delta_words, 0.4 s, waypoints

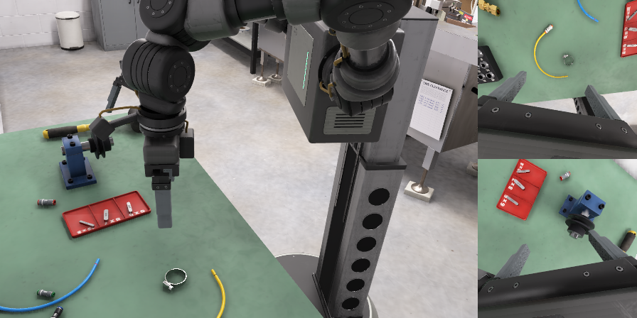R -263 492 981, -38 88 -27, -89 -28 35, 110. L -99 406 541, 0 100 0, -10 0 99, 110. Camera 653, 2 52 85, 100 -4 0

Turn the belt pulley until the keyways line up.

R left 21 down 14 away 9 tipnear 9 cw 22 tipright 4 L right 0
